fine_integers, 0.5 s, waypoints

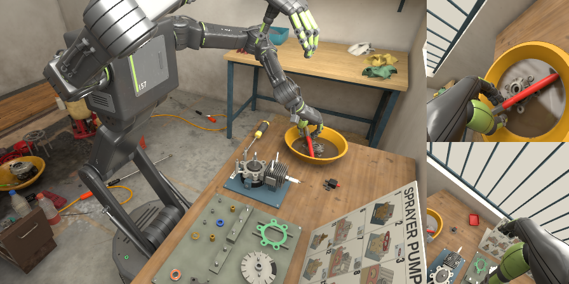R 497 6 1284, 0 0 -100, 100 0 0, 96, tips 15 -12 123, 21 106 124, 4 106 125, -13 107 122, -28 104 102. L 550 317 866, -5 21 -98, -89 -45 -5, 23, tips 15 -30 124, 24 -67 126, 6 -69 127, -10 -40 65, -22 -39 59. Base. Camera 662 -599 1476, -40 69 -60, 87 49 -2
49714,585,128390,-22213,-22198,52,9600,1492,-1204,12306,2112,10564,12424,394,10632,12533,-1256,10668,12163,-2816,10435,10223,55047,31748,86636,-25387,15589,2234,2300,1504,-2962,12434,2390,-6654,12579,626,-6870,12702,-952,-4021,6535,-2166,-3930,5936,0,0,0

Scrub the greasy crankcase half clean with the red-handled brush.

49694,550,128478,-22211,-22199,59,9600,1492,-1201,12307,2112,10562,12425,393,10631,12533,-1256,10666,12164,-2816,10434,10224,54902,31732,86357,-25302,15594,2192,1849,1520,-2959,12407,2339,-6450,12550,625,-6393,12544,-951,-4020,6518,-2139,-3939,5896,-48,-23,1
